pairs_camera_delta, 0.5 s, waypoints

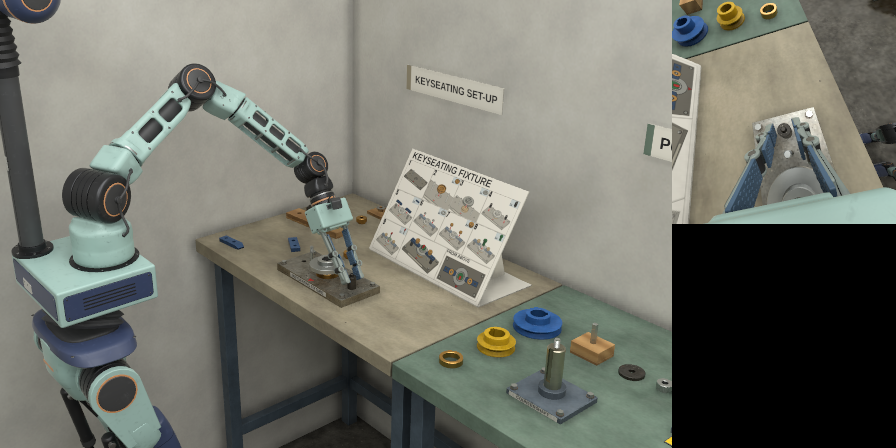R 35 121 2100, 35 93 -9, -79 24 -57, 30. Base. Camera 988, -1 -92 -39

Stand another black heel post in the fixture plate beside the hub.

position x=-7 y=-30 z=+1 rotation rx=+0.0 ry=-1.2 rz=-0.5 grip=+3 | base forward=+0 left=+0 turn_left=+0.0
